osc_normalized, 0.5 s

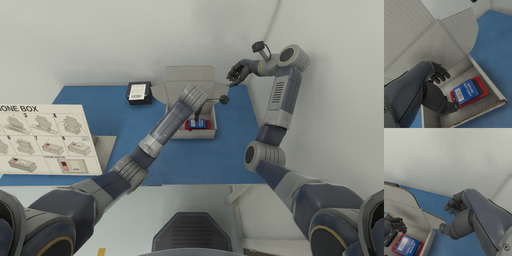R 642 -165 1021, 0 57 -82, 100 1 0, 31, tips 15 24 124, 21 70 126, 4 70 125, -12 70 122, -27 73 109. L 557 -19 915, 2 0 -100, -100 -1 -2, 60, tips 15 -10 124, 21 -85 126, 4 -85 125, -12 -86 122, -27 -87 109. Base. Head 0 55. Camera 107 -1 1445, 57 0 -82, 0 -100 0

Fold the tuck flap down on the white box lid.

[-0.001, 0.002, 0.001, 0.000, 0.000, 0.000, 0.34, 0.000, 0.000, 0.000, 0.000, 0.000, 0.000, 0.000, 0.000, 0.000, 0.000, 0.000, 0.000, 0.000, 0.000, 0.000, -0.101, 0.345, 0.631, 0.006, -0.209, 0.002, 0.32, 0.007, -0.149, -0.018, -0.007, 0.098, -0.006, 0.000, 0.074, -0.006, 0.000, 0.074, 0.000, 0.002, 0.085, 0.001, 0.000, 0.000, 0.000, 0.000, 0.000]
